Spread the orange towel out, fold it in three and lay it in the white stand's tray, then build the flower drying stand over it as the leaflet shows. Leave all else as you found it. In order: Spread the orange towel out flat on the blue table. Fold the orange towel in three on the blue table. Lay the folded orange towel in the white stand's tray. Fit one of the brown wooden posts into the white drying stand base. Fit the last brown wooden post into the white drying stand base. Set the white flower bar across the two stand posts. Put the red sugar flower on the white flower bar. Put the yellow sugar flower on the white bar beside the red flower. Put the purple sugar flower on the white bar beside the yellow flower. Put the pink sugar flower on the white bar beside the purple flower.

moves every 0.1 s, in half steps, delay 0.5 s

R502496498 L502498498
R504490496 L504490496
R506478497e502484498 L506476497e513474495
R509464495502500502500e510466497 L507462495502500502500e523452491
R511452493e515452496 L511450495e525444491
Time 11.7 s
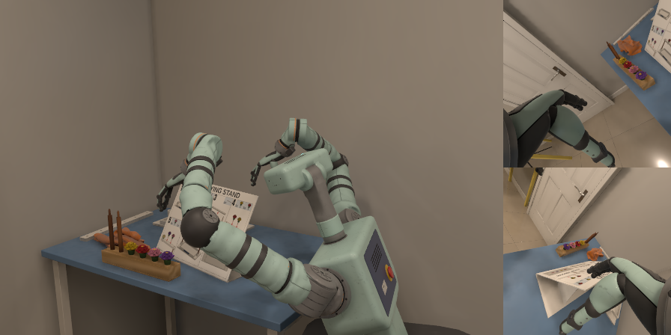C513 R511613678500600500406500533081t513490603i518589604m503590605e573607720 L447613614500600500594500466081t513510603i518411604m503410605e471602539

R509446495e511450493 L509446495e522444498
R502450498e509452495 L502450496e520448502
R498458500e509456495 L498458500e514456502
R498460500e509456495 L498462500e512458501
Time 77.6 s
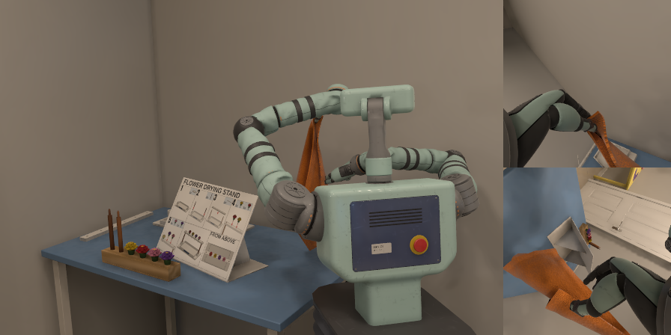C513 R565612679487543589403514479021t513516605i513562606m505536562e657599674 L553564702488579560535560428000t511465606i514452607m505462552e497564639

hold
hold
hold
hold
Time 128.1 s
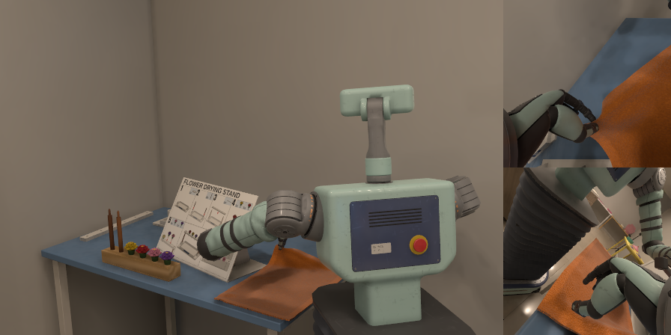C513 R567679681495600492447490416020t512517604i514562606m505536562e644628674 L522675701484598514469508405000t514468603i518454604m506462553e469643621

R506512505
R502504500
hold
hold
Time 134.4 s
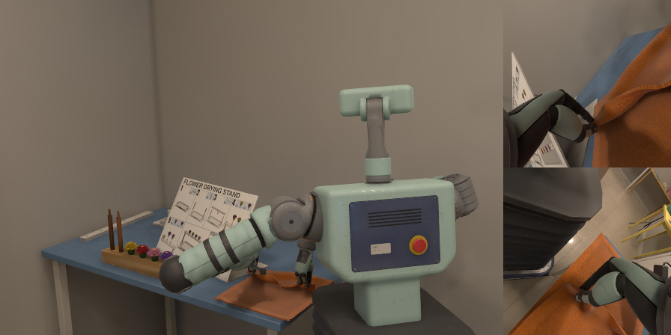C513 R539683637515594531443534425000t512531606i514542605m505538553e609621671 L497683664502590543471541414000t511467603i514453605m506462553e452640563

R499498490 L501498506
R500498486t502517493i503486494m500499502 L501498508t503490496i502511495m500500502
R500498482t501501497i500505500m500498506 L501498508t502503500i500498499m500501506
R500498486t500491499i499513500m500500507 L502498504t501512501i499489500
Rt501489499i499517500m500501506 L502498502t502514502i499488501m500501507
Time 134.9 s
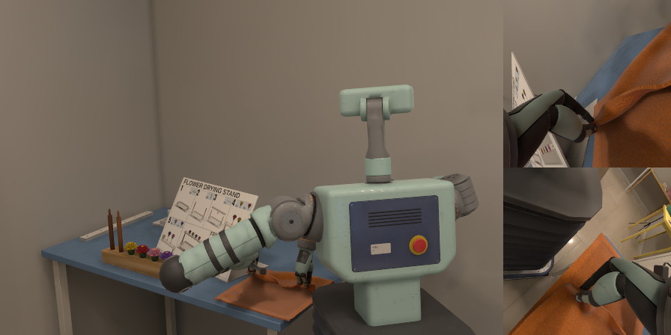C513 R538683636515594531443534425000t512531606i514542605m505538553e608621671 L497683664502591542471541414000t511467603i514453605m506462553e452640563

R500498496t501488500i499516499m500500504 Li499489501
Rt500494500i499508500m500499503 L502496498t501505501i500495501m500500504
R500496496t500499500i500502500 L501494494t500501500i500499500
R495494489 L495492489
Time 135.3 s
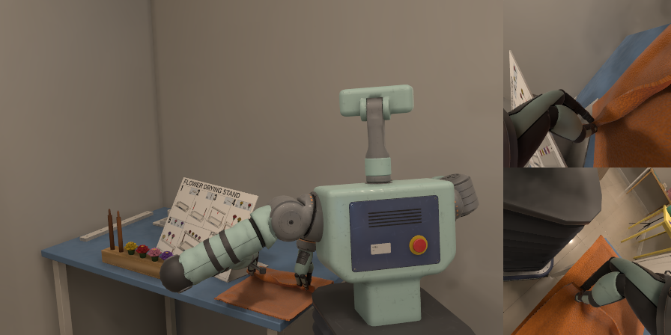C513 R538683633515594531443534425000t512530605i514544605m505536556e607621670 L497683666502591542471541414000t511468603i514452604m506463556e452641565

R487488474 L485490476i500501500
R476484461498502502500i500499500 L476486459
R467484450493504505500 L466484442493498505500
R460486443489508509500 L457486431485494512500
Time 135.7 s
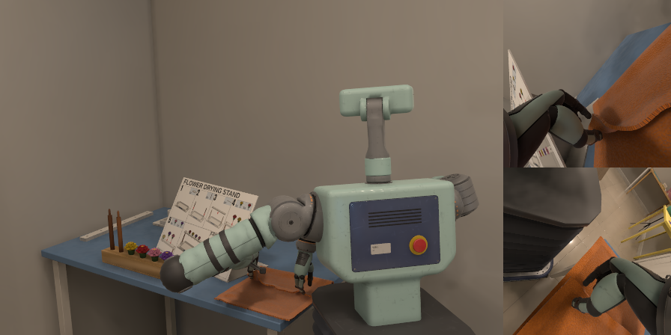C513 R538683633515594531443534425017t513519604i513560605m505536562e606621670 L497683666502591542471541414016t513480605i513440605m506464562e452641565

R456488441485512510500 L454488422478492518500
R455488439483514512500 L453490418476490519500
R456494441482514514500e468504478 L455494420476490519500
R460500443485512512500e466486480 L458502425478492518500
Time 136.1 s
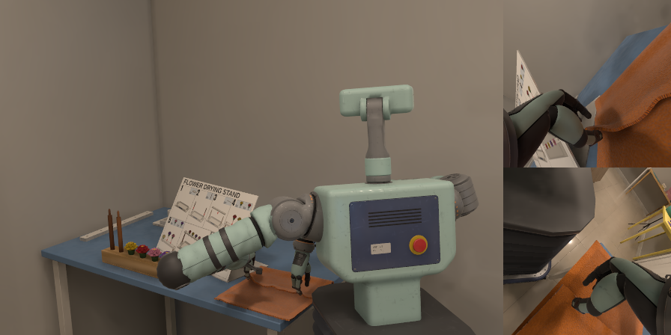C513 R533681627515595529442532425015t513520604i513559605m505536562e600621667 L493681659501591542471540413015t513480605i513441605m506464563e450631557

R471514456491508509500e470490479 L468516444485494512500
R479526469495504506500e478508479 L478526461
R488526481 L487524476
R495518489 L493518487498500502500
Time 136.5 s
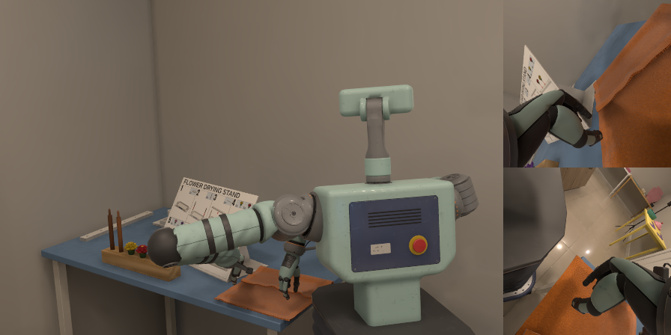C513 R523679613509598517434519428015t513520604i513559605m505536562e593623662 L482679642487596526473522406015t513480605i513441605m506464563e449610548

R500508496 L499508494
hold
hold
hold
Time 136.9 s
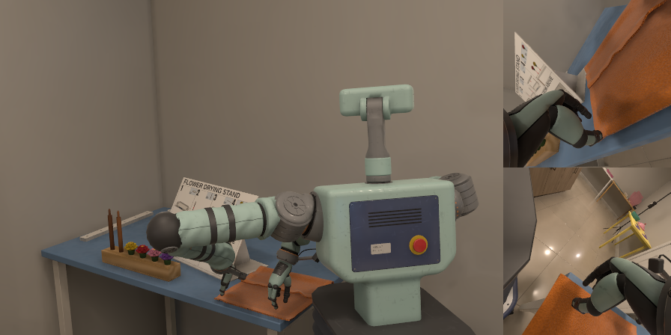C513 R516684604505599510429511430015t513520604i513559605m505536562e587623658 L475684631480596517475512404015t513480605i513441605m506464563e451608543

hold
R502500498 L504500502
R502506498498502500500 L509506511500498502500
R502510498 L509510513
